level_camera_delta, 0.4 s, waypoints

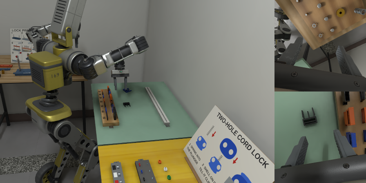R -60 692 1400, 11 92 -38, -96 0 -28, 54. L -465 566 1810, 0 100 0, 53 0 85, 70. Base. Camera 790, 3 45 89, 100 -7 0

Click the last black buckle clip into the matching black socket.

R534536489487498496500 L500500500 B500500500
